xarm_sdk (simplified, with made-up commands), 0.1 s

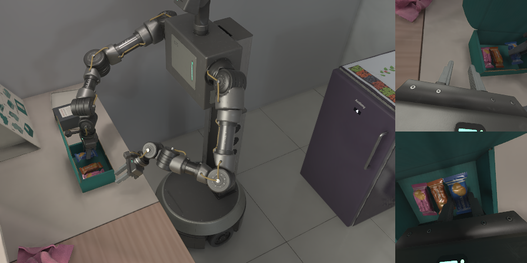R 599 -89 62, 16 -8 -98, -6 -100 7, 34. L 539 154 109, 73 -23 -64, -30 -95 0, 36. Base. Camera 854 1274 1457, -39 -61 -69, -86 51 3
right.set_servo_cartesian([599.2, -89.1, 62.3, 175.9, -9.3, -2.7])
right.set_gripper_position(262)
left.set_servo_cartesian([538.5, 154.4, 109.3, 180.0, -50.1, -17.6])
left.set_gripper_position(276)
base.move(0.0, 0.0, 0.0)

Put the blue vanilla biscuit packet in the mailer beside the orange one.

right.set_servo_cartesian([600.8, -89.9, 33.2, 175.3, -6.8, -2.6])
right.set_gripper_position(251)
left.set_servo_cartesian([538.1, 153.9, 109.7, 180.0, -50.1, -17.6])
